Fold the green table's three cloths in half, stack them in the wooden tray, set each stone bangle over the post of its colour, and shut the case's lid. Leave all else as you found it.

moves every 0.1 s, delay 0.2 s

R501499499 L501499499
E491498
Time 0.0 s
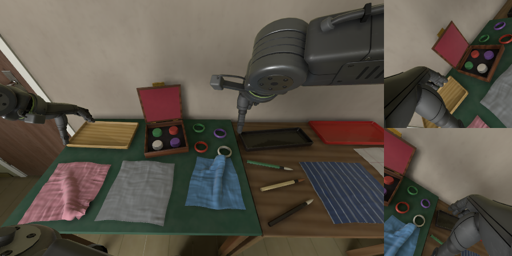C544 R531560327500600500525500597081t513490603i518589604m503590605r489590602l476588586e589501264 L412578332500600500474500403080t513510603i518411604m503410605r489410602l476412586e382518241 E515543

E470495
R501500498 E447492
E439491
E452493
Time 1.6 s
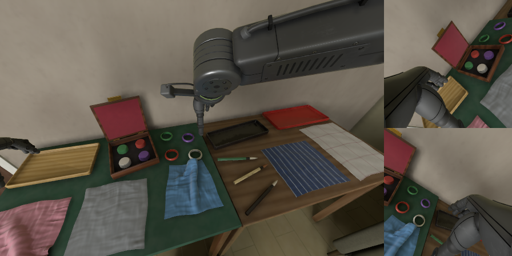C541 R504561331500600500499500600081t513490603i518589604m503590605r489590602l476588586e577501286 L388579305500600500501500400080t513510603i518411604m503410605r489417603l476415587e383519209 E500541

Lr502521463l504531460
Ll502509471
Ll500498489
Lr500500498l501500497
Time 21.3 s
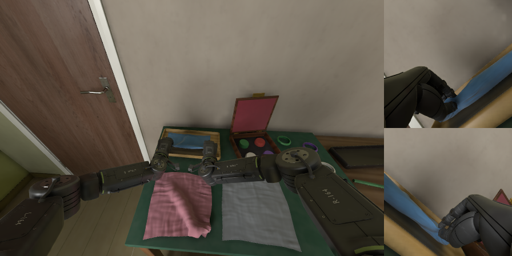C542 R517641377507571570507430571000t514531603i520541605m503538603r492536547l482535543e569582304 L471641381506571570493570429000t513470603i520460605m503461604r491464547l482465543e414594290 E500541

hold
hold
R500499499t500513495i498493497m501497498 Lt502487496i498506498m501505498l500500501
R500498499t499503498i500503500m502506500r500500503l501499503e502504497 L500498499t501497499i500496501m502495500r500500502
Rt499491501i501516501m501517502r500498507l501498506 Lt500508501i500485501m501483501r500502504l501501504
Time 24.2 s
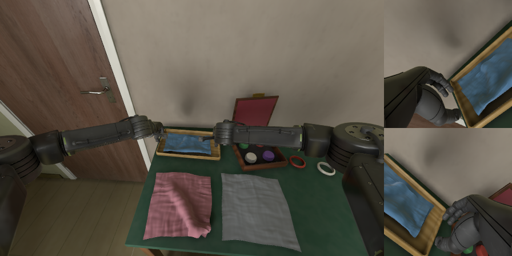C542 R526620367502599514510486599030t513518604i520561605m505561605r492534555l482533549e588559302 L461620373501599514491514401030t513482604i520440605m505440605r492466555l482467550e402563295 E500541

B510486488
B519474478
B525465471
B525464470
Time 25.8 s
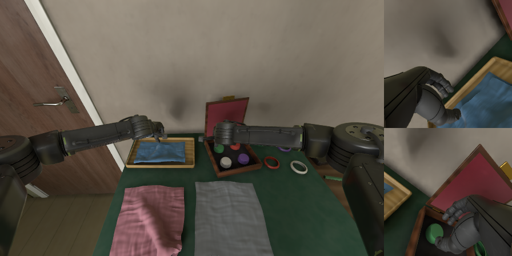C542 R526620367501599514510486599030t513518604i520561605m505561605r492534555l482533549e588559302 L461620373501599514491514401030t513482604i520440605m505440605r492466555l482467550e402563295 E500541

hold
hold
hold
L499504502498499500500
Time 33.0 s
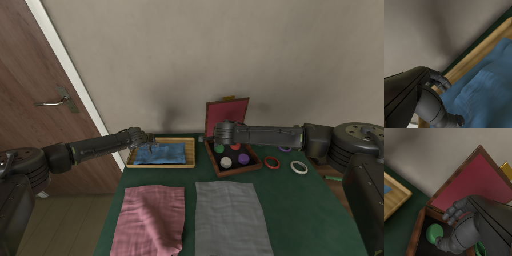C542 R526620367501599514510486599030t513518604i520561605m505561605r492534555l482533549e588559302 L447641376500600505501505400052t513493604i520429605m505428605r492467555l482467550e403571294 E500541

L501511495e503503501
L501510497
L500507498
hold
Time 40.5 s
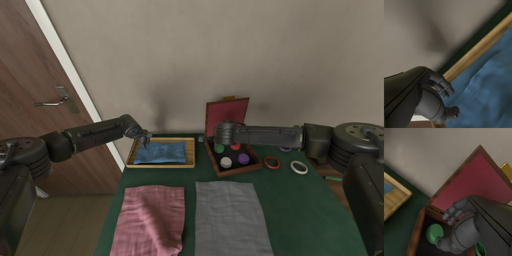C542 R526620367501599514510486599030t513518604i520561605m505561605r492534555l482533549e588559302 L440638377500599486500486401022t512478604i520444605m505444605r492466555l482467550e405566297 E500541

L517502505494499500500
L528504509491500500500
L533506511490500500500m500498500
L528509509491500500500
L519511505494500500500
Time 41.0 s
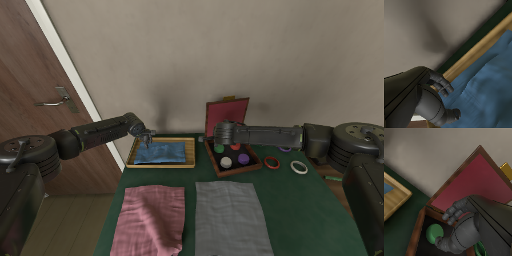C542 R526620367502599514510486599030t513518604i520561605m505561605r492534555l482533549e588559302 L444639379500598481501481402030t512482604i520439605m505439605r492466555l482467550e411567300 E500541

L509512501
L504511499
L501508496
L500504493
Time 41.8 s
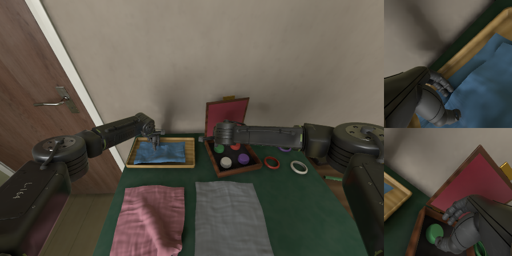C542 R526620367501599514510486599030t513518604i520561605m505561605r492534555l482533549e588559302 L451645380500596472500472404031t512483604i520439605m505438605r492466555l482467550e421571304 E500541

L500499492
hold
hold
hold
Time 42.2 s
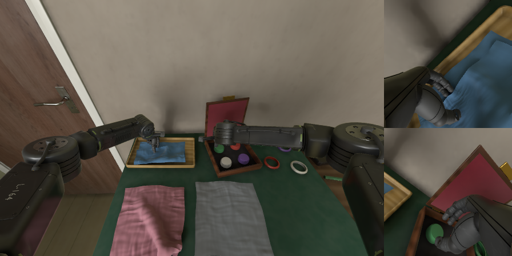C542 R526620367501599514510486599030t513518604i520561605m505561605r492534555l482533549e588559302 L451644377500596473501473404031t512483604i520439605m505438605r492466555l482467550e418570303 E500541

hold
L500499498504500500500
L500500497508500500500
L499501496513500500500e484497493
L499502495516500500500e482497492
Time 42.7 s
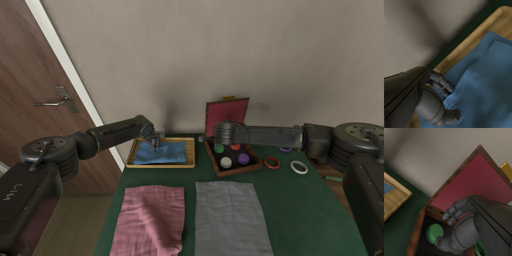C542 R526620367501599514510486599030t513518604i520561605m505561605r492534555l482533549e588559302 L451644376500597474501474403031t512483604i520439605m505438605r492466555l482467550e417570302 E500541

L500502494517500500500
L501502494517500499500
L501502495515500499500
L501502496513500499500
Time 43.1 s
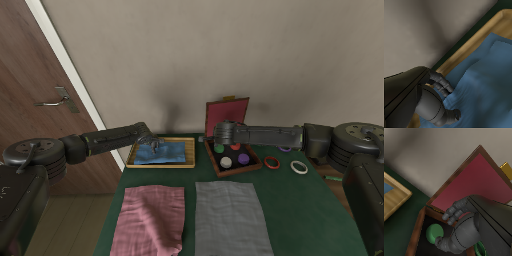C542 R526620367501599514510486599030t513518604i520561605m505561605r492534555l482533549e588559302 L451645376499600491501491400031t512483604i520439605m505438605r492466555l482467550e411569300 E500541

hold
hold
L501500498502501500500
hold
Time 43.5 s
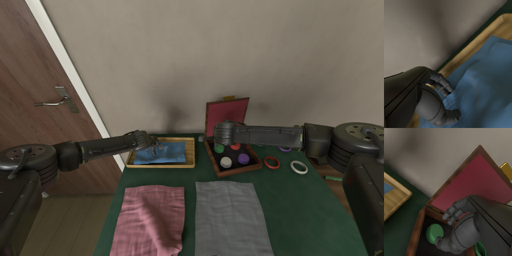C542 R526620367501599514510486599030t513518604i520561605m505561605r492534555l482533549e588559302 L451646376500600504501504400032t512483604i520439605m505438605r492466555l482467550e407571297 E500541

Lt501500501
hold
Lt501495500i500505500m500505500
L500501498t501495500
L500501497t501495500i500505500m500505500
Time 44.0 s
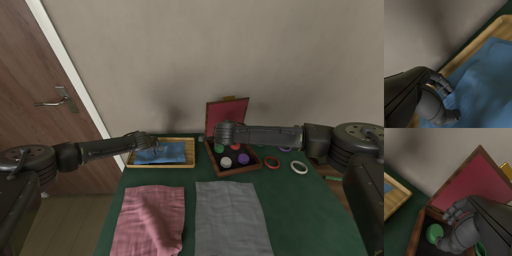C542 R526620367501599514510486599030t513518604i520561605m505561605r492534555l482533549e588559302 L451646375500600505500505400031t512482605i520439605m505438605r492466555l482467550e407571297 E500541

L500500496t500495500i500505500m500505500
L500500495t500495500i500505500m500505500
L500500495t500495500i500505500m500505500
L500500495t501495500i500505500m500505500
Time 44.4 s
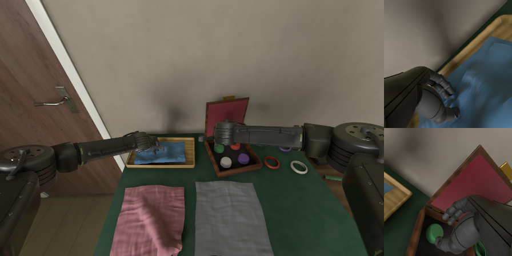C542 R526620367501599514510486599030t513518604i520561605m505561605r492534555l482533549e588559302 L451646375500600505500505400022t512478605i520444605m505444605r492466555l482467550e406571297 E500541

L499500495t501495500i500505500m500505500
L500499494t501495500i500506500m500505500
L500499494t500495500i500506500m500506500
L500499495t500495500i500506500m500506500
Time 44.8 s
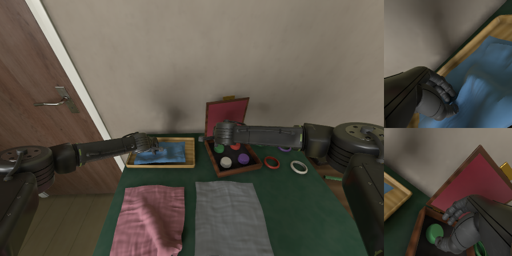C542 R526620367501599514510486599030t513518604i520561605m505561605r492534555l482533549e588559302 L451646374500600505500505400010t512473605i520450606m505450606r492466555l482467550e405571296 E500541

L500499495t500494500i500507499m500506500
Lt500494499i499507498m500506499
Lt500493499i499507498m500506499
Li499504499m500504499
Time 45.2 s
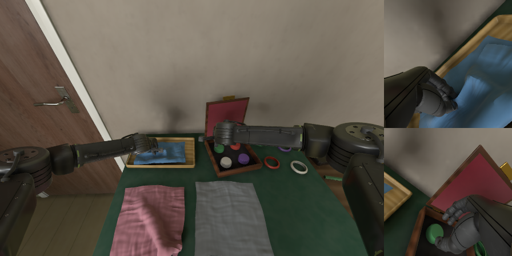C542 R526620367501599514510486599030t513518604i520561605m505561605r492534555l482533549e588559302 L451645372500600505500505400001t513469605i521455606m505456606r492466555l482467550e404571295 E500541

Lt501490497i498504499m499504498
Lt501483494i497507497m499508495r500500497l500500498
Lt502479492i496509496m498510494l501500498
hold
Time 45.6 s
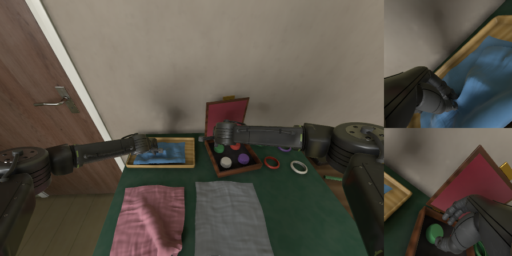C542 R526620367501599514510486599030t513518604i520561605m505561605r492534555l482533549e588559302 L451645372500600505500505400000t513469606i521458606m506458607r492466555l482467550e404571295 E500541

Lr500500498l501500498
Li498510496r500500498
L500499499r500500498l500500498
L500496500r500500498l500500498
L501493501r500500498
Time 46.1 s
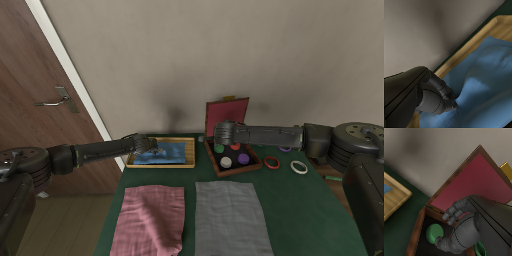C542 R526620367501599514510486599030t513518604i520561605m505561605r492534555l482533549e588559302 L451645372500600505500505400000t512468606i520457606m507459606r492466552l483467547e404571295 E500541

L501489504r500500498l500500498
L501488508r499500498l500499498
L501490514r499499498
L502493518e515495511
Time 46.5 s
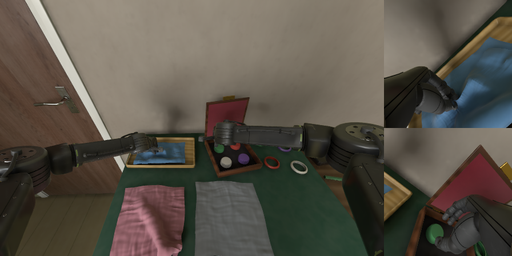C542 R526620367501599514510486599030t513518604i520561605m505561605r492534555l482533549e588559302 L452644372500600505500505400000t513468606i521459605m507459606r492466549l483467545e404570295 E500541

L502495521l500499499
L502497521r500499499
L501498518
L501498514r500499499l500499500
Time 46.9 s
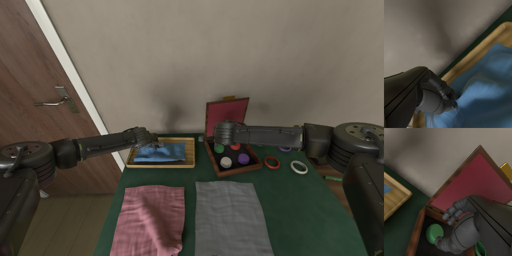C542 R526620367501599514510486599030t513518604i520561605m505561605r492534555l482533549e588559302 L452641378500600505500505400000t513468606i521459605m507459606r491465548l482466543e407569298 E500541

hold
Lr500499500
hold
L500499499
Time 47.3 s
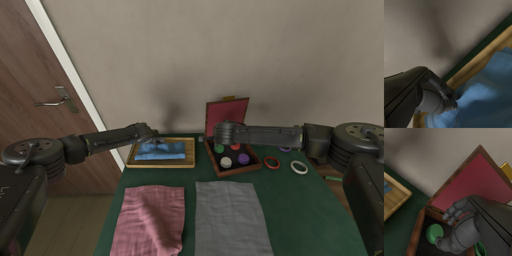C542 R526620367501599514510486599030t513518604i520561605m505561605r492534555l482533549e588559302 L452641383500600505500505400000t513468606i521459605m507459606r491464547l482465543e411569300 E500541

hold
L500499499
L500501500
L500504500
L500507501
L499509501
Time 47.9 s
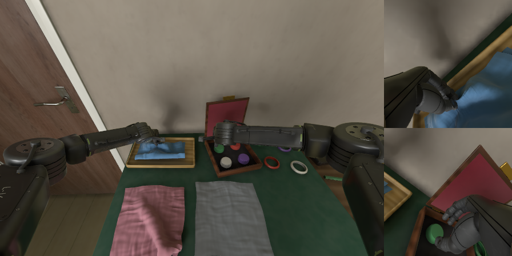C542 R526620367501599514510486599030t513518604i520561605m505561605r492534555l482533549e588559302 L452641383500600505500505400000t513468606i521459605m507459606r492464547l482465543e411569300 E500541

L499507500
hold
L500501499
hold
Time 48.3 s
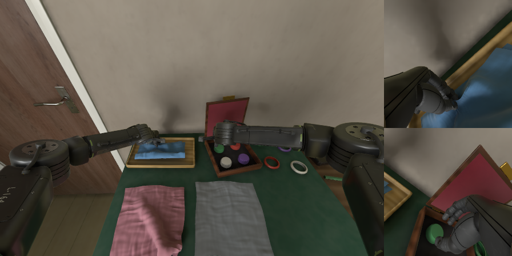C542 R526620367501599514510486599030t513518604i520561605m505561605r492534555l482533549e588559302 L452644384500600505500505400000t513468606i521459605m507459606r492464547l482465543e413571300 E500541

hold
L500499499
L500498499t501484494i498504498m498505496r500500501
Lt501498498i500494501m499495499r500501504l501501503
L500498500t500511499i501482501m499484500r500502507l501502505
Lt500515499i499482500m499482500r500501504l500501503
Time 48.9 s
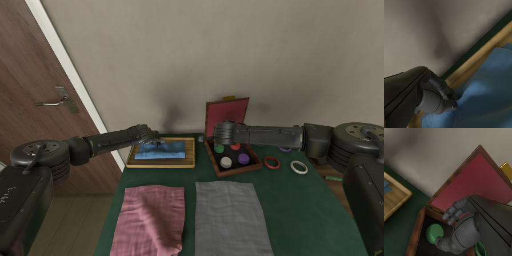C542 R526620367501599514510486599030t513518604i520561605m505561605r492534555l482533549e588559302 L452644384500600505500505400000t513468605i521459605m507458606r492464548l482465543e413571300 E500541

L500498500t500515500i499485499m499484500
L500495500t500508500i498493499m499493499r500500502l500500501
L500491499i499498500m500498500r500500502
L501484499
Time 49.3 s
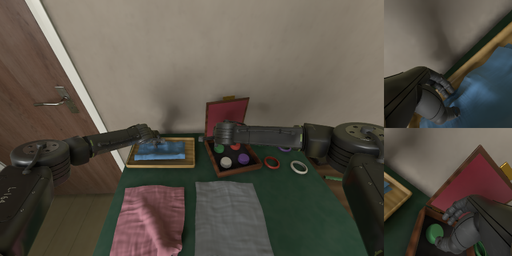C542 R526620367501599514510486599030t513518604i520561605m505561605r492534555l482533549e588559302 L452644384500600505500505400028t513481604i520440605m505440605r492465552l482466547e413571300 E500541

L502476497r500500501l500500501
L506468491501502500500l500500501
L512462484503503500500l500500501e485480496
L518458475505506500500r500501501l500500501
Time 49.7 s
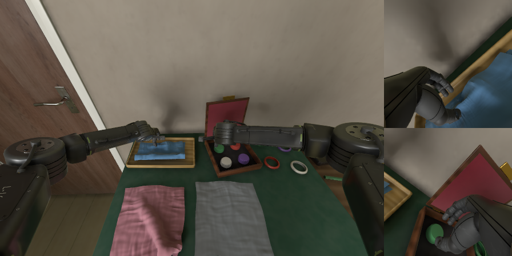C542 R526620367501599514510486599030t513518604i520561605m505561605r492534555l482533549e588559302 L452639384500600505500505400030t513482605i520439606m505439605r492466554l482467548e412569300 E500541

L522457470506507500500
L520463472505507499500
L517471477504505499500l501501501
L511482486
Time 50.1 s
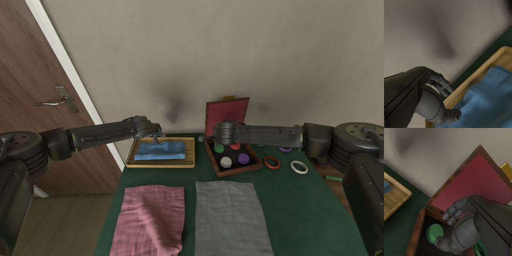C542 R526620367501599514510486599030t513518604i520561605m505561605r492534555l482533549e588559302 L458626377500599511494511401030t513482605i520440606m505439605r492466556l482467549e406562298 E500541

L506491492501502500500
hold
hold
hold
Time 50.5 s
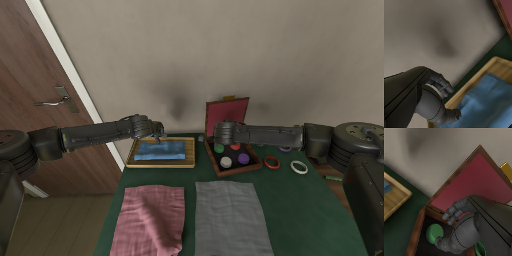C542 R526620367501599514510486599030t513518604i520561605m505561605r492534555l482533549e588559302 L461620373501599514490514401030t513482605i520440606m505439605r492467556l482467550e402560296 E500541

hold
B494495499
B484486498
B473475498
B465467497
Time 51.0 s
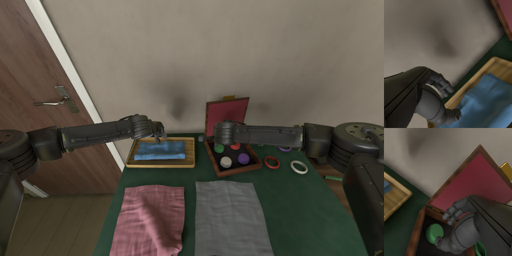C542 R526620366502599514510486599030t513518604i520561605m505561605r492534555l482533549e589559301 L461620373502599513490513401030t513482605i520440606m505439605r492467556l482467550e403559295 E500541

B459462496
B456460496
B457461496
B461465496
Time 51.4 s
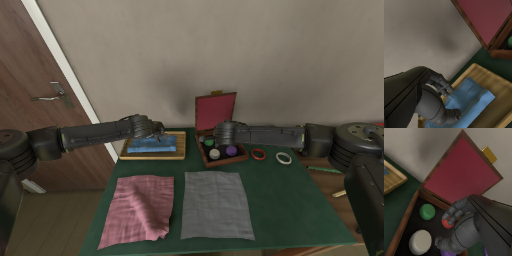C542 R526619366501599514510486599030t513518604i520561605m505561605r492534555l482533549e588559302 L462619372501599514490514401030t513482605i520440606m505439605r492467556l482467550e402559296 E500541

B468471497
B477479498
L498501501 B488489499
hold
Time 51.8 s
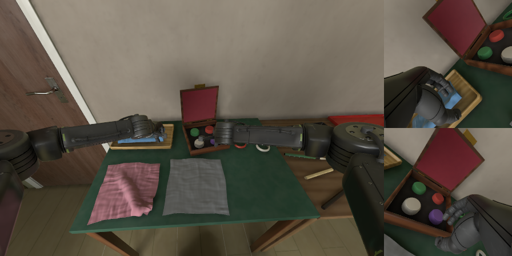C541 R525620367501599514510486599030t513518604i520561605m505561605r492534555l482533549e587559303 L461619373501599514490514401030t513482605i520440606m505439605r492467556l482467550e401560297 E500541

hold
hold
hold
hold
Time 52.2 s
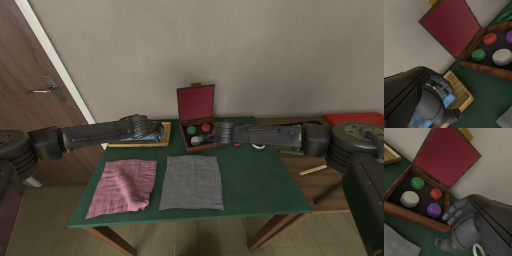C542 R525620367501599514509486599030t513518604i520561605m505561605r492534555l482533549e587559303 L461620373501599513490513401030t513482605i520440606m505439605r492467556l482467550e402560296 E500541

hold
hold
hold
hold
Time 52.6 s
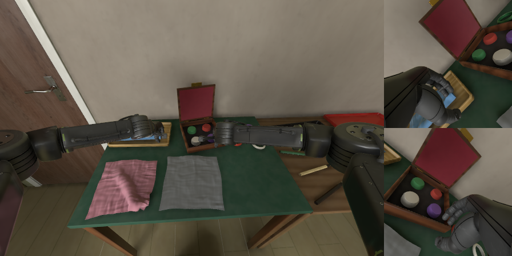C542 R526620367501599514510486599030t513518604i520561605m505561605r492534555l482533549e588559303 L461619373501599514490514401030t513482605i520440606m505439605r492467556l482467550e402560296 E500541

hold
hold
hold
hold
